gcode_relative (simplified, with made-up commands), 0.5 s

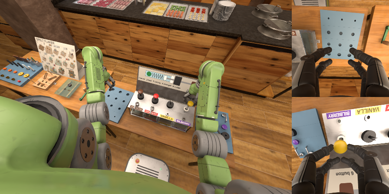R 526 -151 239, -1 -1 -100, 13 99 -1, 30, tips 18 -23 147, 18 24 147, -18 9 142, -18 -8 143. L 488 415 229, 0 0 -100, 4 100 0, 44, tips 18 30 146, 18 -30 147, -18 -30 147, -18 30 147. Base. Camera 103 20 833, 52 16 -84, 28 -96 0

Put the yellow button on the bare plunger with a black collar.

T1 G91 G1 X25.8 Y100.1 Z-5.3 A0.3 B0.2 C4.7 S16.5
T1 M100 (thumb) 0.0 -6.4 1.6
T1 M100 (index) 0.0 9.6 2.8
T1 M100 (middle) 0.0 8.8 2.9
T1 M100 (ring) 0.0 -8.9 2.9
T2 G91 G1 X-0.1 Y1.0 Z-0.3
